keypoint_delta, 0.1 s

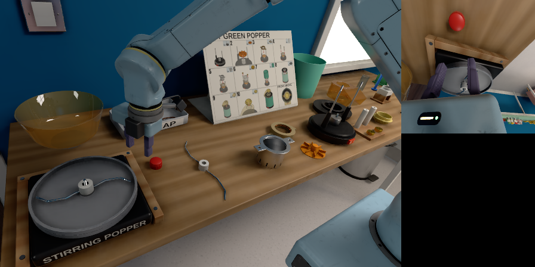R -81 349 423, 0 100 0, 86 0 -51, 42. Camera 440, 6 57 82, 99 -11 0

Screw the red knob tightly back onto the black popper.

R525515533498501490506500507
